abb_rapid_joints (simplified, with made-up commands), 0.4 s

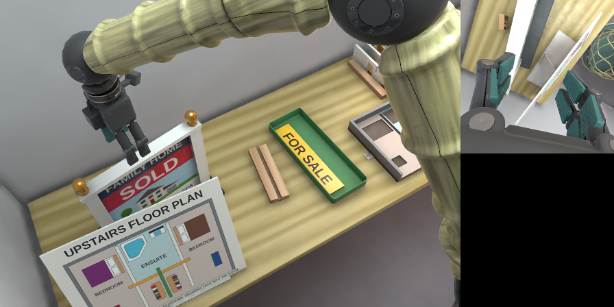R joints 150 4 5 92 -7 -59 116, 789 -219 438, 0 0 -100, -93 36 0, 70. Torso joints 689. Base. Camera 310 143 1144, 31 -49 -81, -89 -46 -6
MoveAbsJ [149.9,4.1,4.6,91.6,-6.7,-59.0,116.3], v10, fine, tool0;
g_MoveTo 70.3;
Set_torso [688.7];
Set_base [0.0,0.0,0.0];

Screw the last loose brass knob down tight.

Stop;
